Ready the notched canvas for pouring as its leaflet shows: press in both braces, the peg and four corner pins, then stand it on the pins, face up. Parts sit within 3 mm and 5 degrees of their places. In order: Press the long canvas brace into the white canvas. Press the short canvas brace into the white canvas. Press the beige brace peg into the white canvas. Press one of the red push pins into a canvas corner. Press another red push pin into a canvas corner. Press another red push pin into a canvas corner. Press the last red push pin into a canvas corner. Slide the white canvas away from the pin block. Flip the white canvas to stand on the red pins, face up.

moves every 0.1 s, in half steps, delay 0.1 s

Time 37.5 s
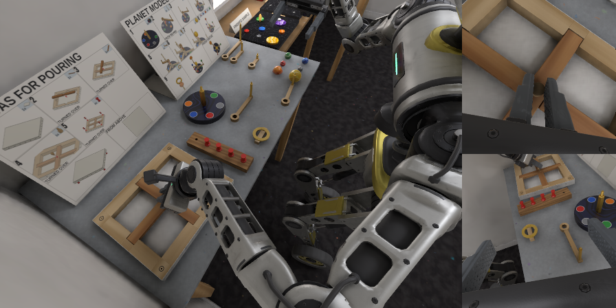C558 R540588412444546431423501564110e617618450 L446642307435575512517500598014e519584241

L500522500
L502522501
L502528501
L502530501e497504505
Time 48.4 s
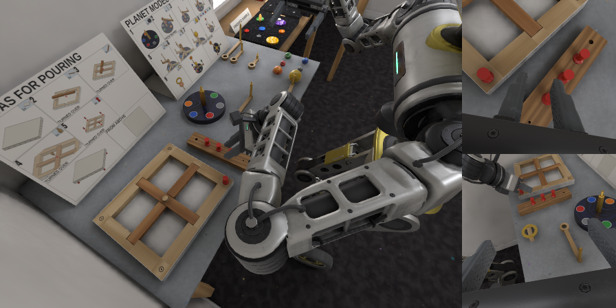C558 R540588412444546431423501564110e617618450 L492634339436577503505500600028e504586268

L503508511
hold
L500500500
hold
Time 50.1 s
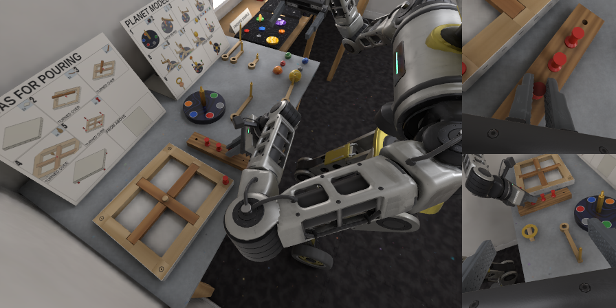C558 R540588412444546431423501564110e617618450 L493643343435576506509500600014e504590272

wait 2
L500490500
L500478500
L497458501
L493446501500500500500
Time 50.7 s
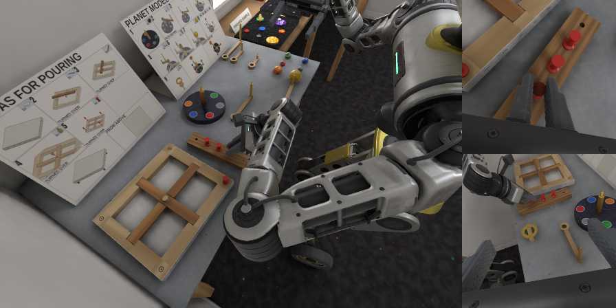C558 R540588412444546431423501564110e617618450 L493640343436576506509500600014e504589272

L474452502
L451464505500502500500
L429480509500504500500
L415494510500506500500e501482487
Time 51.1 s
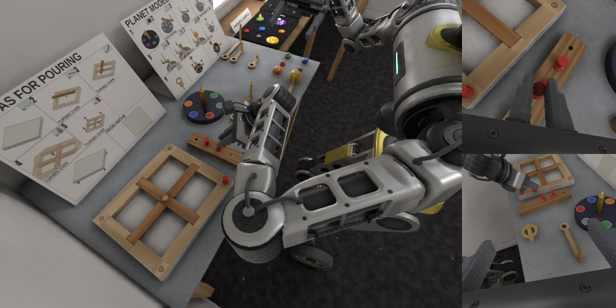C558 R540588412444546431423501564110e617618450 L485630344436576507510500599014e503584270

L407504511e499488493
L407510511500504500500e498494504
L407512511502506501500e498498508
L410512510502506501500
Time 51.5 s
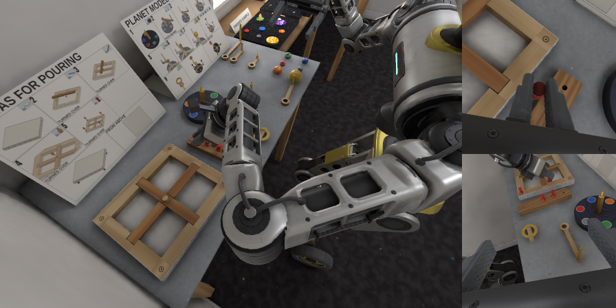C558 R540588412444546431423501564110e617618450 L465632346436577509514500599014e503582269

L422516510
L439522508499504502500
L463524505
L483520502
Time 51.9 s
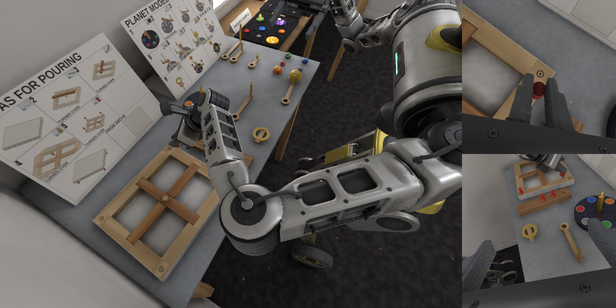C558 R540588412444546431423501564110e617618450 L450635348436576511517500599014e503583272

L496512503
hold
hold
hold
L489502503
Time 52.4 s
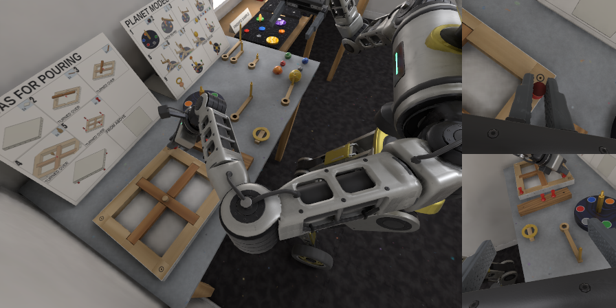C558 R540588412444546431423501564110e617618450 L449637348436576511517500599014e503584273

L478504506
L475504509
L477504508
L485506506
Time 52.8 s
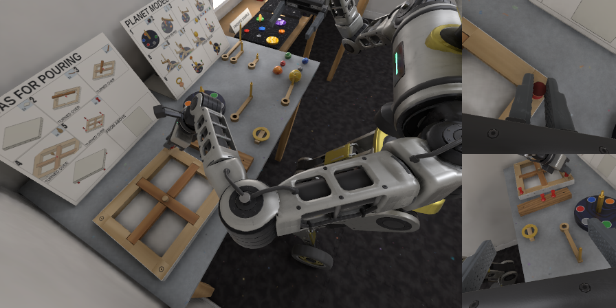C558 R540588412444546431423501564110e617618450 L445638349436576511517500599014e502584275

L492508502
L497510501
L500514500
L502516501
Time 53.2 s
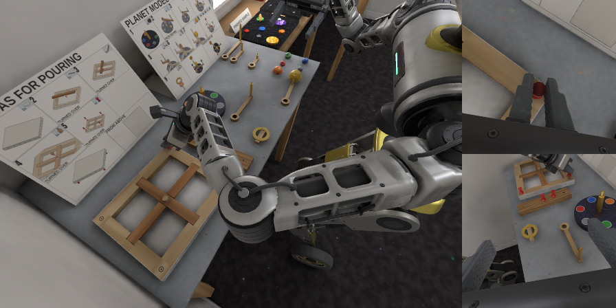C558 R540588412444546431423501564110e617618450 L443640350436576511517500599014e502585277

L502518501
L502522501
L502526501
L502530501
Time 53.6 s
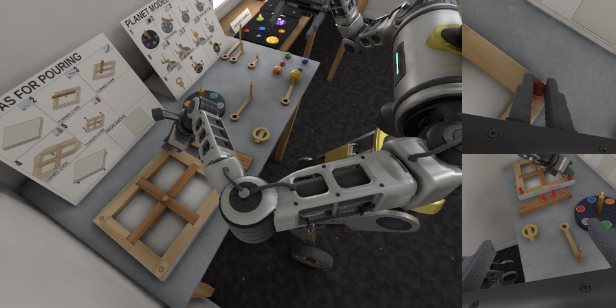C558 R540588412444546431423501564110e617618450 L443641350435576511517500599014e502586277

L503534499
L503530499
L503526499
L503518499
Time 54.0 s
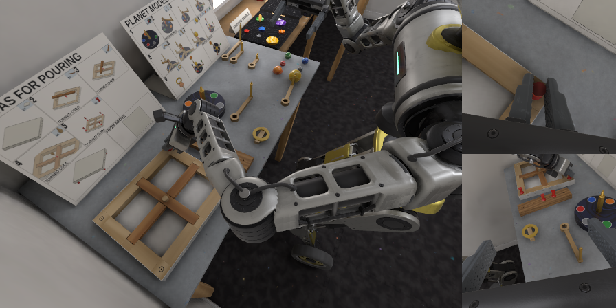C558 R540588412443546431423501564110e617618450 L443643350434575511517500599014e502587278

L503508499
L503498499
L503492499
L500490500
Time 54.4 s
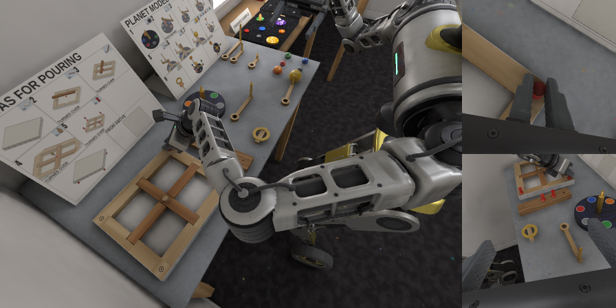C558 R540588412444546431423501564110e617618450 L443643350436576511517500599014e502587278

hold
hold
L500496500500500500500
Le498490499
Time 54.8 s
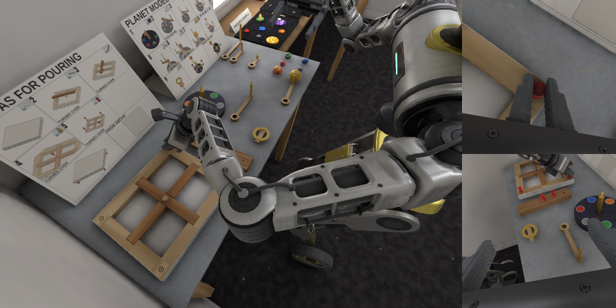C558 R540588412444546431423501564110e617618450 L443642350436576511517500599014e502587278

hold
hold
hold
L502504501
L502508501500500500514
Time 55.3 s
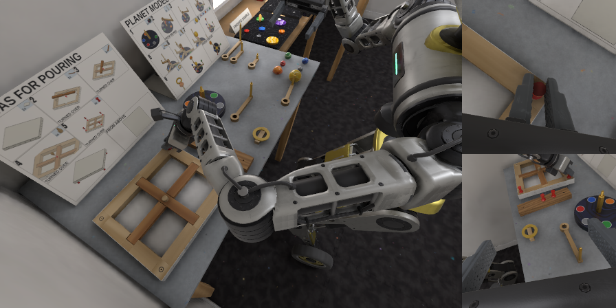C558 R540588412444546431423501564110e617618450 L443641350436576511517500599014e502585278

hold
L501504498
hold
L500500500
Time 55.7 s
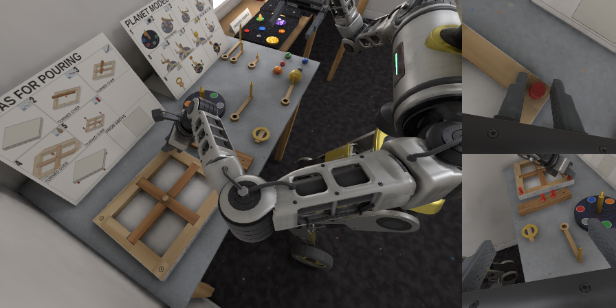C558 R540588412444546431423501564110e617618450 L443642350436576511517500599028e502586278

L500488500
L504478500
L522468498500498500500
L543466496500496500500
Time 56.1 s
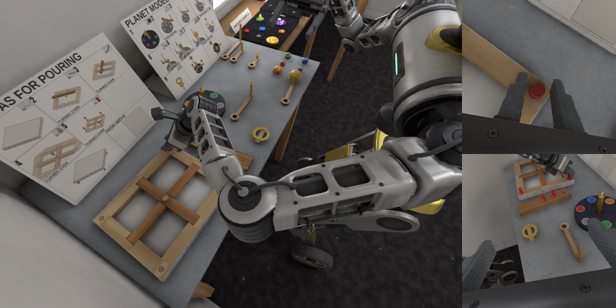C558 R540588412444546431423501564110e617618450 L443640350436576511517500599028e502585277

L570472497500492500500
L591484495500490500500
L601492494498490499500
L604496493499490497500e500500500
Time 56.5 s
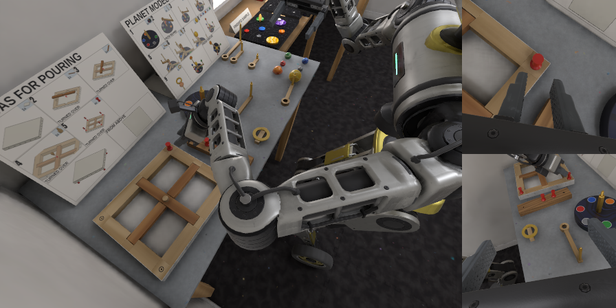C558 R540588412444546431423501564110e617618450 L458634350436576508512500599028e502583274

L599500495501490498500
L587504495500490500500
L561510497
L535510499498496499500
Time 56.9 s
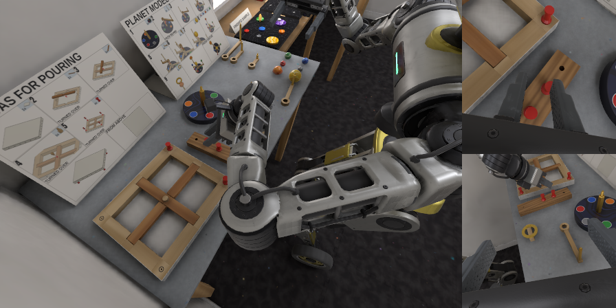C558 R540588412444546431423501564110e617618450 L478634348436576504505499600028e502585275

L516508500
hold
hold
hold
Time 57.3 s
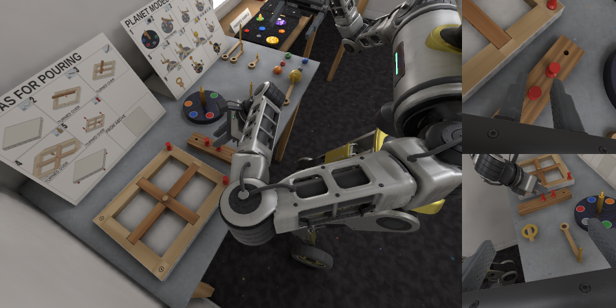C558 R540588412444546431423501564110e617618450 L483635348436577502503500600028e502586277

L500512500
L502524501
L502532501
L500532500
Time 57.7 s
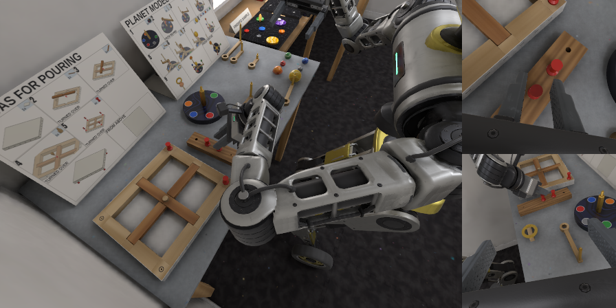C558 R540588412444546431423501564110e617618450 L483638348436577502503500600028e503588277

L500524500
L500516500
hold
hold
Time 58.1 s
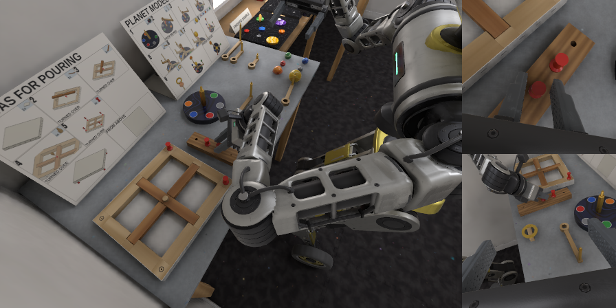C558 R540588412444546431423501564110e617618450 L483643348436577502503500600028e503590277

L500500500500500500471
hold
hold
hold
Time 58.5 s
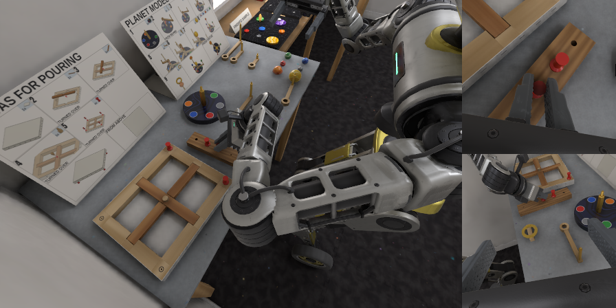C558 R540588412444546431423501564110e617618450 L483643348436577502503500600014e503590277

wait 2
L500488500
L500472500
L499454497e495472497
L496442491500496500500
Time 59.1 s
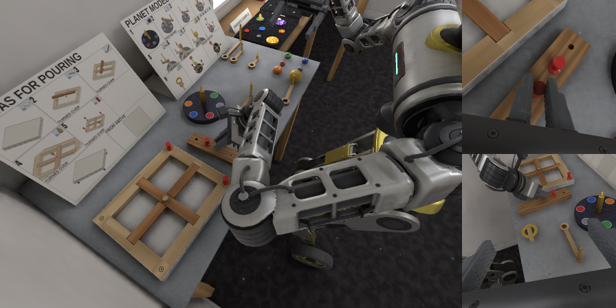C558 R540588412444546431423501564110e617618450 L483639348436577502503500600014e503589277

L488448468500488500500
L481466444500480500500
L471486420500470500500
L465498406500464500500
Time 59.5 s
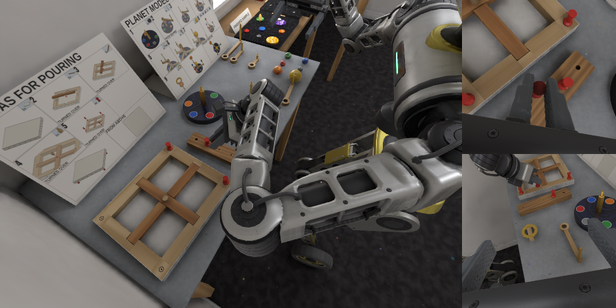C558 R540588412444546431423501564110e617618450 L480630339436577495493500600014e503584272

L464506398500462500500
L465506397500462500500e521488441
L465506397500462500500
L465504397500462500500
